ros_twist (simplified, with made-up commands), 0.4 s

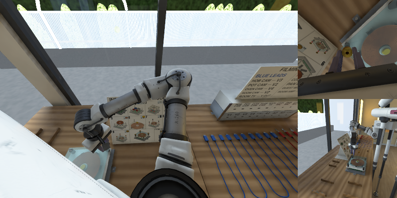R 333 329 111, -1 -1 -100, -100 3 1, 27. Base. Camera 245 36 631, 66 32 -68, 44 -90 0

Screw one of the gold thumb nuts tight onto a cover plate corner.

twist: {linear: {x: 0.000, y: 0.000, z: -0.022}, angular: {x: 0.00, y: 0.00, z: 0.00}}
gripper: {position: 0.000}
cmd_vel: {linear: {x: 0.000, y: 0.000}, angular: {z: 0.000}}
